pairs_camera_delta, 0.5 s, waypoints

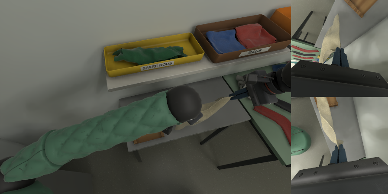R 349 -2 540, -30 29 91, -15 -96 25, 2. L 154 42 519, 32 12 94, -61 -73 30, 2. Base. Camera 748, -3 -52 -85

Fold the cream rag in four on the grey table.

R: position x=+15 y=+47 z=+1 rotation rx=-8.0 ry=+2.8 rz=-4.1 grip=-2 | L: position x=+2 y=+48 z=-4 rotation rx=-7.8 ry=+5.0 rz=+2.0 grip=-1 | base forward=+0 left=+0 turn_left=+0.0
